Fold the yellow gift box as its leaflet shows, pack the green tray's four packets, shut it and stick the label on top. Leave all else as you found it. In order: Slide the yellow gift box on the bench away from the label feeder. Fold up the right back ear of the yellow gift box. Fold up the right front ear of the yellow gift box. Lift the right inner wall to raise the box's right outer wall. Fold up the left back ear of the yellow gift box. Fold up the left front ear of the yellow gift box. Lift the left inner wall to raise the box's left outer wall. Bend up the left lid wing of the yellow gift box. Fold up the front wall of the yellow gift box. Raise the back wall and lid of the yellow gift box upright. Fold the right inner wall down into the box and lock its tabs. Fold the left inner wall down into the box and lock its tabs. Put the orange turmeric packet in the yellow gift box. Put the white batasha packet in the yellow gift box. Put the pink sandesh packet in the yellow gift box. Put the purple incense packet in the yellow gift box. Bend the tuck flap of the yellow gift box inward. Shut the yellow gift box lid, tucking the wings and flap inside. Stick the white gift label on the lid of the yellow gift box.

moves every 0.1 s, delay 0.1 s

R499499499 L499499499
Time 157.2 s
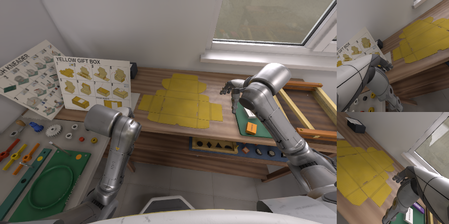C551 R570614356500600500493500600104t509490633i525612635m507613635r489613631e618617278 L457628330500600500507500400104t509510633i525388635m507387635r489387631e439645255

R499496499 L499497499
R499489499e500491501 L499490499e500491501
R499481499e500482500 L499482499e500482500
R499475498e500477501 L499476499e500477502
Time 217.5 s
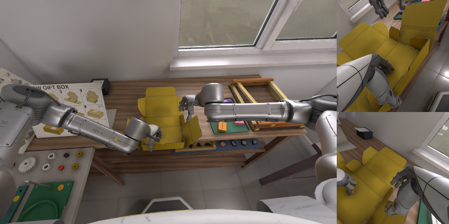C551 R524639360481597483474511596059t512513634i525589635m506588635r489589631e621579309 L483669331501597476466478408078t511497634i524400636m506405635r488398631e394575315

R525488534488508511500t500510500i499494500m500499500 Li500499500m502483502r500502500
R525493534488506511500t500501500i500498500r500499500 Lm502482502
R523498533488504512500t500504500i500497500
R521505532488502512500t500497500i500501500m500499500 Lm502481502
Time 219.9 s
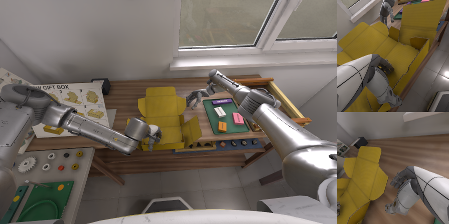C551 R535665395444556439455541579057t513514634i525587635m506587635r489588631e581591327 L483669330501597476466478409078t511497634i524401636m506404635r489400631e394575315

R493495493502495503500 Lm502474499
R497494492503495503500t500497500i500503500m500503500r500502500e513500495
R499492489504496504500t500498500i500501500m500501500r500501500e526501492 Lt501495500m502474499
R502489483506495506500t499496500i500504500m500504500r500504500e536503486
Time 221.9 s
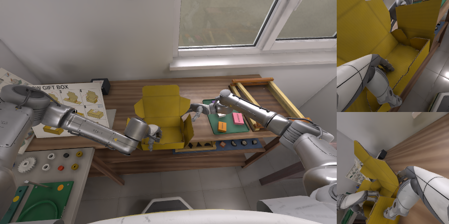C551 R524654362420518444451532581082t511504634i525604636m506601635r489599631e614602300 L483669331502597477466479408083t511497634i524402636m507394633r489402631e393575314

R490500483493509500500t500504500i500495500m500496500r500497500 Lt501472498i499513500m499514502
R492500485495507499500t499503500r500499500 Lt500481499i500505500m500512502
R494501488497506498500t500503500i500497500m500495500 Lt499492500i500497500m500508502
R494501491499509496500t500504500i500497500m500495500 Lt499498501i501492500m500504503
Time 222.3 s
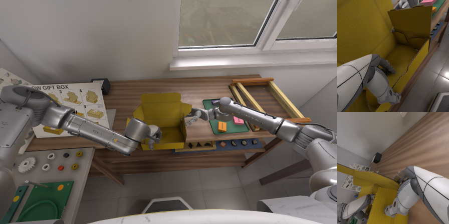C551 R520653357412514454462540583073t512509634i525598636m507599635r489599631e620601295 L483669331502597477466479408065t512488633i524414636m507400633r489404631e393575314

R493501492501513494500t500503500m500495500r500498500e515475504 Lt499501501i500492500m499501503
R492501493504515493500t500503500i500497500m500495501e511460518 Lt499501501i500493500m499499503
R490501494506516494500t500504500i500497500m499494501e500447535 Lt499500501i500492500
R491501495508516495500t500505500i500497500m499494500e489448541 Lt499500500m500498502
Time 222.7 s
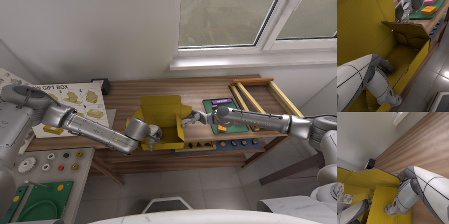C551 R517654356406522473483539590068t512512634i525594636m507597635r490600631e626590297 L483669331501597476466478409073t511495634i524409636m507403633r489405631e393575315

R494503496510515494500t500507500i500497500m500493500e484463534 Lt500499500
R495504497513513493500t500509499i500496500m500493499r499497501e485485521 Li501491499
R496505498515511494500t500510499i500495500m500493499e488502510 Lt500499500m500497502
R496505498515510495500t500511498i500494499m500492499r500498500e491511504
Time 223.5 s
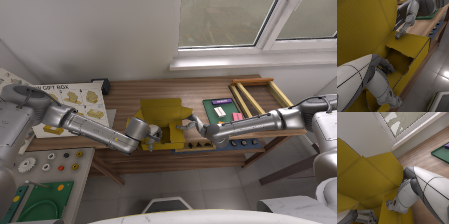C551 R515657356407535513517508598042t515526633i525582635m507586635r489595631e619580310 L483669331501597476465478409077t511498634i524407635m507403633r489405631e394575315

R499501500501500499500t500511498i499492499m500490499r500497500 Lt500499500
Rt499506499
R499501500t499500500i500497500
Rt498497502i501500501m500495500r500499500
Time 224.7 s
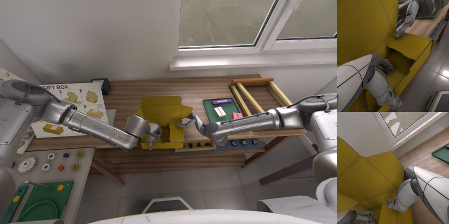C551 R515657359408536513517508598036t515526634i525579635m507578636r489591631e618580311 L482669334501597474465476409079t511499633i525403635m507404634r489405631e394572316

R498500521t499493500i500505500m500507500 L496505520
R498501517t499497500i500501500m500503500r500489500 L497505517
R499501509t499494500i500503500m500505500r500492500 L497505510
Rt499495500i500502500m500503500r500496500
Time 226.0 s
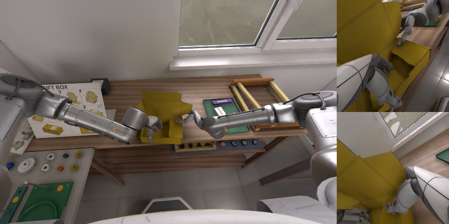C551 R514657366408536513517508598051t513517634i525584635m507584635r489584632e616580312 L483661339504598481462484409086t510500634i525398635m507398635r489398631e392567314

L506483486513505492500
L507485488512504493500m500500501
Rt500498500 L508489489509503494500e493513490
L510493491507502496500
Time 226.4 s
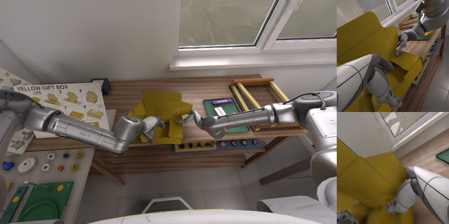C551 R514657367408536513517507598051t513517634i525584635m507584635r489584632e616580312 L486653335514599499455506411087t510500634i525397635m507397635r489397631e384574308

L514498492504502498500
L516501493
Rt500499500 L516503494501500499500
L515504495
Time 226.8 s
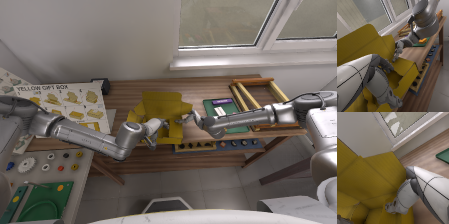C551 R514657367408536513517508598051t513517634i525584635m507584635r489584632e616580312 L493652331518598505453513413087t510500634i525397635m507397636r489397631e388581308

L512505495500500500500
L509508496e510506504
L504512498e507507501
Rt500498499i500502500m500502500r500502500 L501514499e503509498
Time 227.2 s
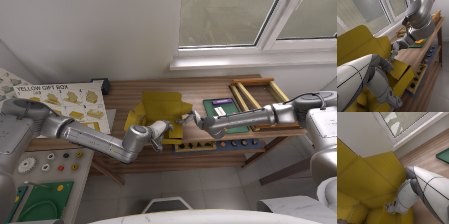C551 R514657367408536513517508598051t513517634i525584635m507584635r489584632e616580312 L498655330519598505453514413087t510500634i525397635m507397636r489397631e392585309

Rt499494499i500506500m500505500r500506500 L500514499e502511496
Rt499492499i500506500m500505500r500506500 L500514499e502510496
R500499499t499492500 L501512498e502508497
Rt500498500 L501511499e503507498
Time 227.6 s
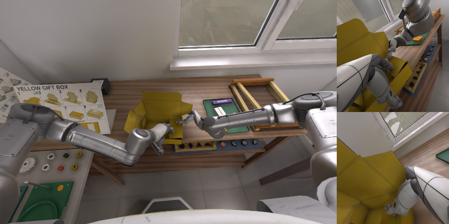C551 R514657366408536513517507598060t512512633i525589635m507588635r489589632e616580312 L498660330519598506453514413087t510500634i525397635m507397636r489397631e392588307

Rt500502501 L500508499
Li499502501
hold
hold
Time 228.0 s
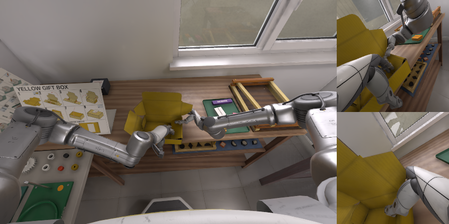C551 R514657367408536513517507598063t512511634i525590635m507589635r489590632e616580312 L498664330519598506453514413087t510500634i525396635m507397636r489397631e393590307

Li500503500
hold
R499498499
R499498498
R500498498
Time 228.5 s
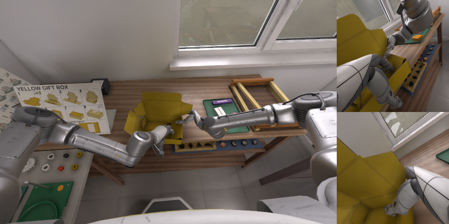C551 R514657367408536513517507598062t512511634i525590635m507589635r489590632e616580312 L498664330519598506453514413087t510500634i524398635m507397636r489397631e393590306

hold
hold
Li501501500
R503497499
R509493499501499500500
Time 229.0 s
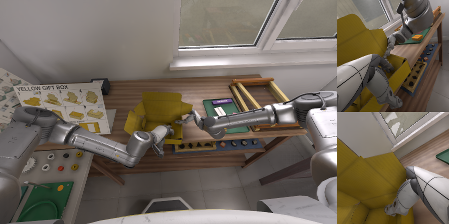C551 R514657366408536513517507598062t512512634i525590635m507589635r489590632e616580312 L498664330519598506453514413087t510500634i524398635m507397636r489397631e393590307

R514492499501497500500
R518494499502494499500
R523496498503490499500
R530497499504486499500e523505475
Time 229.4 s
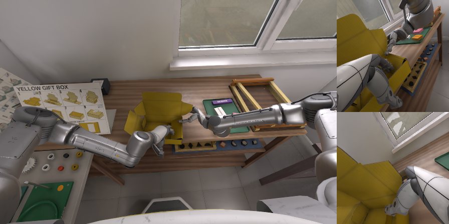C551 R520654366407537509512505599062t512512634i525590635m507589635r489590632e621577309 L498663330519598506453514413087t510500634i525398635m507397636r489397631e393590307

R533497498505484498500e522506474
R531497496506484497500e514500484
R524497492506484498500t500501500i500499500r500499500e505492498
R514495487506482498500 Li501501501
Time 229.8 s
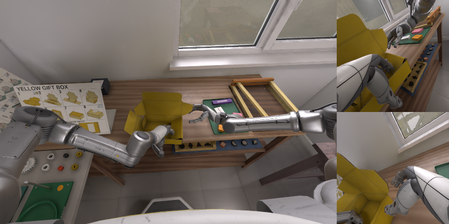C551 R533653365409540491489498599062t512512634i525590635m507589635r489591632e629577300 L498663330519598506453514413087t510500634i525398635m507397636r489397631e392590307

R508495484505482498500t500499500
R505494482505482498500t500504500i500497500m499498500
R503495481505481498500t500501500i500499500m499499500r500499500
R501495480505481498500t500504500i500498500m500499500
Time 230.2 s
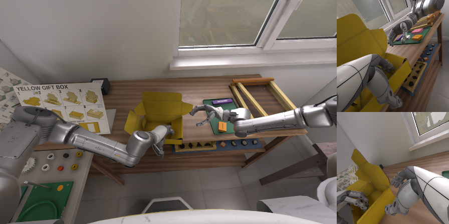C551 R539652358415545471464492593060t512512634i525588635m507589635r489590632e628570304 L498663330519598506453514413086t510500634i526398636m507397636r489397631e393590307

R500494480506481499500t500509499i500495500m500497500r500498500
R500494481506482498500t500501500i500499500m500499500
R499494482507482497500m500499500r500498500 Li499500499
R498494484508483497500
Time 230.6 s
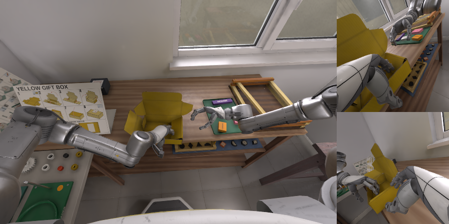C551 R540650349428551453440486579051t513519634i525585635m506587635r489588632e625564309 L498663330519598506453514413086t510500634i526398636m507397636r489397631e393590307

R496494486510484496500t500500499i500499500m500499500r500498500
R494494488512486495500t500501500i500499500
R492494490514487495500i500500501r500498500
R491495492515489495500t500506500i500497500m500498500
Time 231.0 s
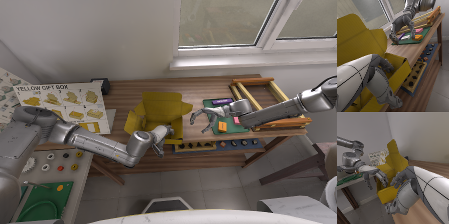C551 R539649342443563447422481560053t513516634i525585635m506586635r489586632e623559312 L498663330519598506453514413087t510500634i525398635m507397636r489397631e393590307

R491496495515491495500t500501500i500499500m500499500
R490496497516493494500t500503500i500497500m500498500r500499500
R490497497517494494500t500509498i500494499m500496499r500498500
R490497498517494495500t500501500i500498500m500497500 Li500500501
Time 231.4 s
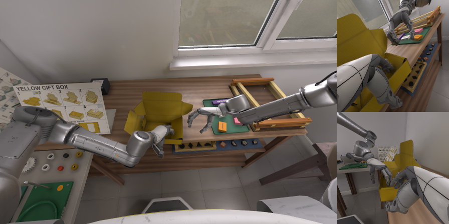C551 R536648341456578456413476543049t513519634i525584636m506585635r489585632e623555312 L498663330519598506453514413087t510500634i525398635m507397636r489397631e393590307

R489497499517495495500t500505500i500497500m500498500r500497500
R488498500518496495500t499497501i500501500
R489499500518496495500i500499500r500498500
R488500500518496495500t500498500m500498500 Li501500500
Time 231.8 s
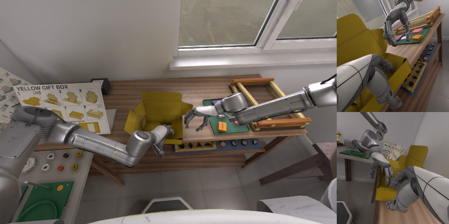C551 R532648342466591475408474529040t514524634i525580635m506581635r489582632e625554310 L498663330519598506453514413087t510500634i525398636m507397636r489397631e393590307

R486501501518496495500i500499500r500498500
R485503502517496495500t500505499i500498500m500499500
R483506504517496495500t500501500i500499500m500499500
R479511506516496495500 Li500500499
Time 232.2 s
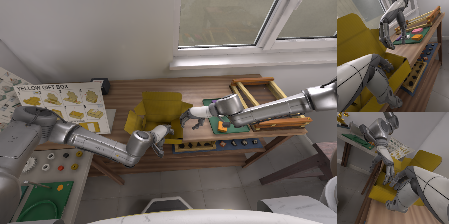C551 R527649344475597499405475517040t514523634i525579635m506580635r489580632e626557309 L498663330519598506453514413087t510500634i525398636m507397636r489397631e393590307

R478513507513497496500i500501500
R482513506509498498500
R488513504505499499500
R491514504503499500500
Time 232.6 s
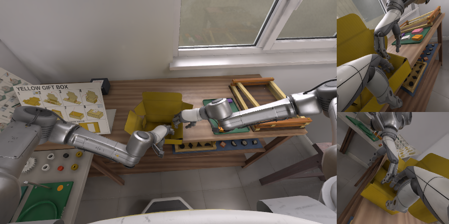C551 R518656348480597517402479507040t514523634i525579635m506579635r489579632e621568312 L498663330519598506453514413087t510500634i525397635m507397636r489397631e393590307

R495513503
R497506501
R499501499
Li500500501
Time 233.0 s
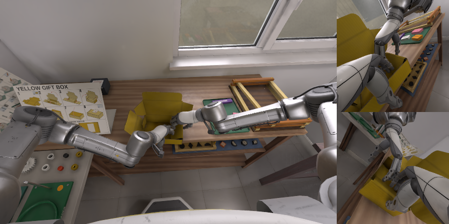C551 R516660349480596519402479506040t514523634i525579635m506579635r489579632e619572312 L498663330519598506453514413087t510500634i525397635m507397636r489397631e393590307

hold
R500500498499500500500t500499500i500501500m500501500r500501500 Li500501501
R501502498497499501500
R502504499495498503500t500497500i500502500m500503500r500503500
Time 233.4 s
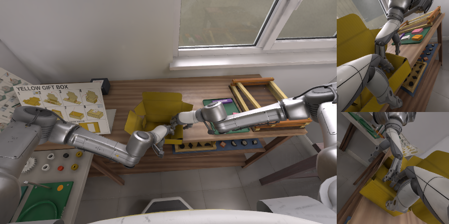C551 R516661349480596517402479506041t514522634i525580635m506579635r489580632e619572312 L498663330519598506453514413087t510500634i525398636m507397636r489397631e393590307

R501506500493498504500m500502500
R500508500493498502500t500500501i500499500m500499500r500500499
R500510501494497499500t500501500i500499500m500499500r500499500
R502511501495497496500t501504500i500499500m501500500r500496500 L500495499500498501500
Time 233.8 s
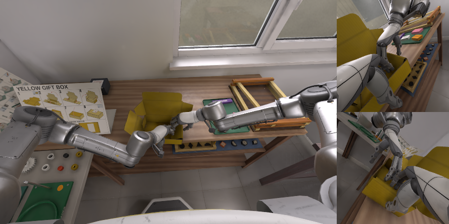C551 R517664349476597507403476505044t514520635i525581635m506581635r489581631e617572314 L498663330519598506453514413086t510500634i525398636m507397636r489397631e393590307

R502511500497498492500t500504499i500498500m500499500r500494500 L500484498500493503500i500500499
R504509500499497490500t501508499i500496500m500498500 L501478497500490505500
R505507499500494489500t500507499r500499500 L503481496500492504500e514492512
R505505499500494490500t500506499i500496499m500498500r500499500 L505487496500494504500i500499500
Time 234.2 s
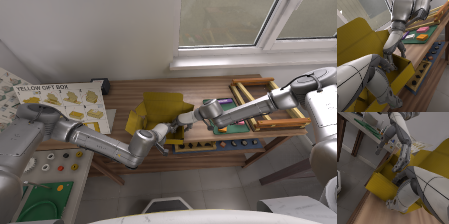C551 R519668349487599502401486501036t515527634i525579636m507580635r489576631e610567321 L499657329514599507462512408086t510500634i525398635m507397636r489397631e396589309

R503502500500496494500t500505499i500495499m500497499 L507491495500494503500
R501500500500499499500t500505499i500495499 L510493495500494503500
R500499499500500502500t500505499i499495500m500497500r500499500 L514495494500495503500
R501499498500500504500t500507498i499495499m500498500 L521496492500494504500
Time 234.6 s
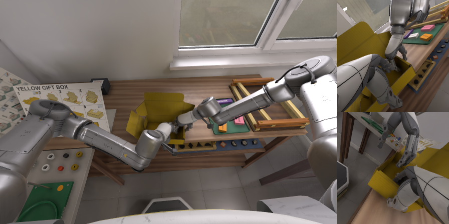C551 R520670349492600502400492496029t515531633i525576635m506576634r489575631e605562325 L503654327508599508470510405087t510500634i525397635m507397636r489397631e405590313

R501499499500500505500t500508498i499494499m500497500r500498500 L531496489500491505500e547514510
R501499499500500504500t500509498i500493498 L530496489500492504500e547512508
Rt500509499i500493499m500497500r500498500 L517497494501496502500e526505504
R498499499500500499500t499509498i500493498r500498500 L503499497500499501500
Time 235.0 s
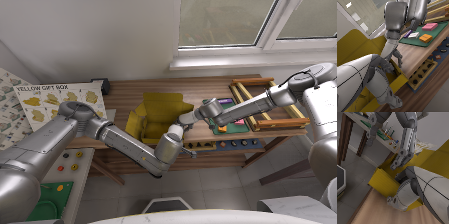C551 R520670349487599502401487496022t516535632i525574634m506574634r489573631e607565322 L513652324502600508479509403087t510500634i525397635m507397636r489397631e419594316

R496499499500500497500t499509497i499492498m500497499
R497499499500500496500t499511497i499490498m500496499r500498499 L498499499
R499499499500500495500t499512496m500496499r500498499
R499499499500500496500t499513496i499490498m500496499
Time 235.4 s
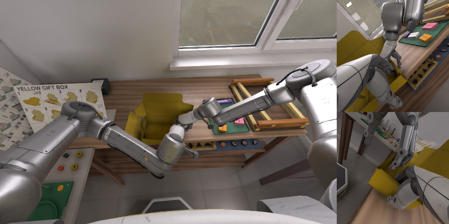C551 R520670349491600502400491496019t516536633i525572635m507571634r489571631e606563324 L513652324502600508480508402087t510500634i525397635m507397636r489397631e422594316

Rt500515495i499489498m500496499
Rt500517494i499489497m500496499r500499500
Rt500518494i499488497m500495499
Rt500520493r500499500
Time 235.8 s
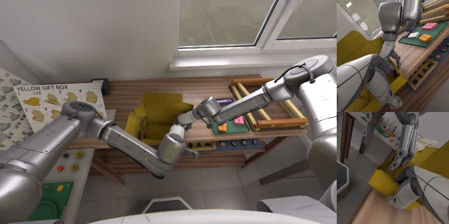C551 R520670349493600501400493496017t516537633i525570635m507570634r489570630e604561325 L513652324502600508480508402087t510500634i525397635m507397636r489397631e422594316

Rt500520493i499488497m500495499r500499500
Rt500521492i498487496m499495498r500499500
Rt500522491i498486496m499494498r500498500 L498499498
Rt500523491i498485496m500494498
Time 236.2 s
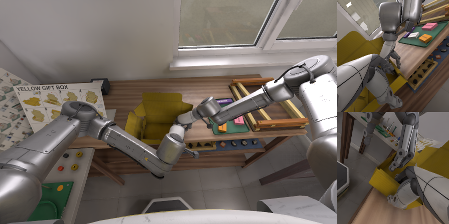C551 R520670349493600501400493496014t517538633i525569635m506568634r489568630e604561325 L513652324502600508480508402087t510500634i525397635m507397636r489397631e422594316

Rt500524490i499485495m500494498r500498500 L498499499
Rt500525489i499485495m500494498r500498500
Rt500526489i498484495m500493498r500498500
Rt500526489i497484495r500498500
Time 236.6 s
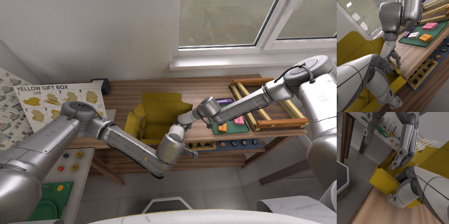C551 R520670349493600501400493496009t517541632i525567634m507566634r489566630e604561325 L513652324502600508480508402087t510500634i525397635m507397636r489397631e421594316

Rt500526488i497484494m499493498r500498500
Rt500526488i498483494m499492498r500497499
Rt500526487i498482493
Rt499526487i498482493m500492497
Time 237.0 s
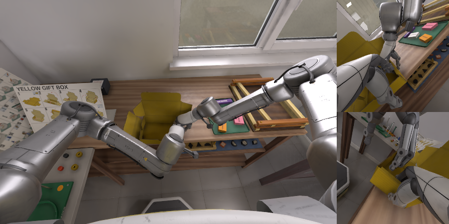C551 R520670349493600501400494496004t518544632i525564634m506564634r489564630e604561325 L513652324502600508480508402087t510500634i525397635m507397636r489397631e421594316

Rt499527487
R500498499500500503500t499527487
R501498499501500505500t499527487i497482493m500492497
R501498499501500505500t498527487
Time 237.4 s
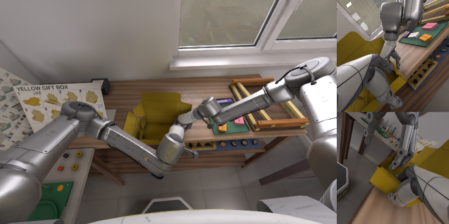C551 R520670349491600501400491496003t518544632i525564635m507564634r489563630e605562325 L513652324502600508480508402087t510500634i525397635m507397636r489397631e421594316

Rt498527487m499491496
R499500499500500498500t498526487i498481492
R497500499500500495500t497526487
R498499499500500495500t497526487
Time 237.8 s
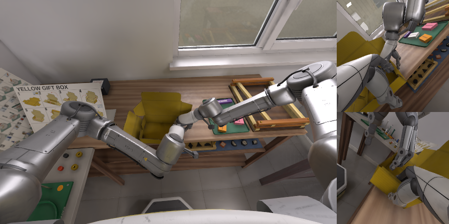C551 R520670349490599502401490496003t518545632i524564635m506564634r489563630e606564323 L512652324502600508480508402087t510500634i525397635m507397636r489397631e421594316

R499499499500500497500t497526487
Rt497526487
Rt496526487
Rt496526487
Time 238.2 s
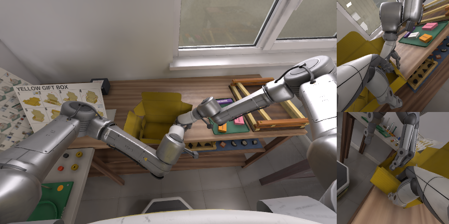C551 R520670349493600502400493496003t518544632i524564635m506563634r489563630e604561325 L513652324502600508480508402087t510500634i525397635m507397636r489397631e421594316

R499499499t496526487
Rt495526487
Rt495526487
Rt495526487
R498499499t495526487
Rt494526487
Rt494526487
Rt494526487m500491496
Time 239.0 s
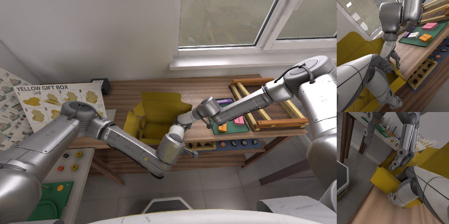C551 R520670349493600502400493496003t518544632i524564635m506563634r489563630e604561325 L513652324502600508480508402087t510500634i525397635m507397636r489397631e421594316

Rt493526487
R501499501500499499500t493526487 L502499501501498500500
R505499506500497499500t493526487 L507499505501496500500
R508499510500495500500t492526487 L512499509500495500500
R509499513500494500500t492525487 L516499512500494500500
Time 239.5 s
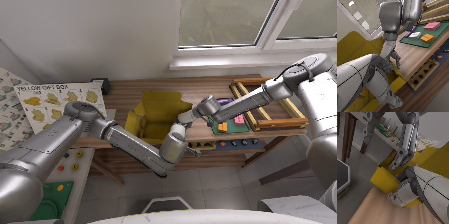C551 R521670351494600501400494493003t518544632i524564635m506563634r489563630e603560326 L515652326501600509483509402087t510500634i525397635m507397636r489397631e423595316

R509499513500493500500t492525487 L515499512500494500500
R508499512500494500500t492526487 L513499511500494500500e517500502
R505499508500496499500t492526487i498482493 L509499507501496500500e512499502
Rt491526487 Le505499501
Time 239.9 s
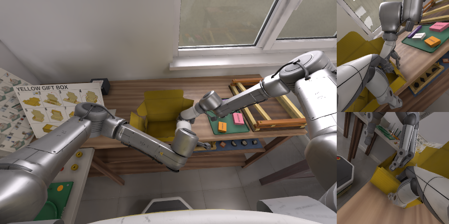C551 R525670357493600501402493484003t518544632i524564635m506563634r489563630e600559327 L521653331500600508492508401087t510500634i525397635m507397636r489397631e431597317

Rt491526487 L500499499
Rt492527487 L499499499500500499500
Rt492527487
Rt492527487
